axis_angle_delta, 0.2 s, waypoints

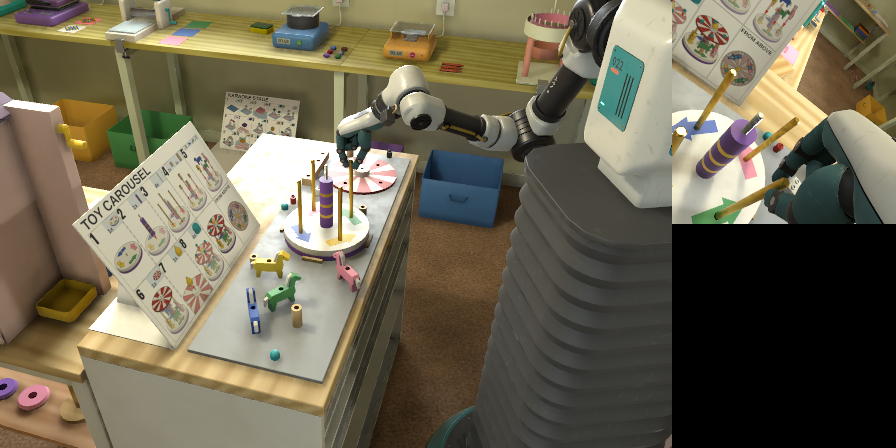R 425 -369 985, 5 -3 -100, 91 -41 6, 0, tips 16 37 124, 17 57 126, 7 45 63, -10 43 56, -22 42 51. Base. Camera 607 792 1652, -10 -81 -58, -99 12 0

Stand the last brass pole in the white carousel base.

position: -0.1 -0.1 -0.4; thumb: 0.1 0.8 -0.2; index: 0.0 -0.8 -0.3; middle: 0.0 0.0 0.0; ring: 0.0 -0.1 0.0; little: 0.1 -0.1 0.0
base: 0.0 0.0 0.0
